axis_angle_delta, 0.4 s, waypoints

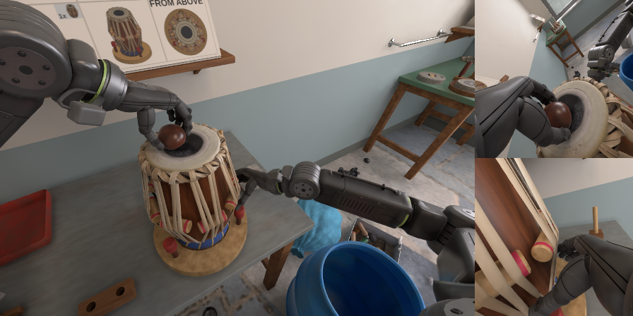R 466 -84 848, -11 81 -57, 99 14 1, 81, tips 13 -11 103, 18 89 104, 3 90 105, -10 90 102, -24 88 85. L 445 21 1071, 7 -12 -99, -50 86 -13, 41, tips 13 -12 104, 18 -64 105, 4 -67 105, -11 -62 102, -23 -62 92. Base. Head -14 43. Camera 133 -20 1291, 71 -18 -68, -24 -97 0

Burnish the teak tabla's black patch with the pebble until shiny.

right position: 0.0 0.0 0.0; thumb: 0.0 0.0 0.0; index: 0.0 0.0 0.0; middle: 0.0 0.0 0.0; ring: 0.0 0.0 0.0; little: 0.0 -0.1 0.1
left position: 0.0 -0.1 -0.1; rotation: -0.62 0.77 0.14 0.1; gripper: 4.6; thumb: 0.0 0.3 0.0; index: 0.0 -0.3 0.0; middle: 0.0 -0.3 0.0; ring: 0.0 -0.3 0.0; little: 0.0 -0.3 0.0
base: 0.0 0.0 0.0
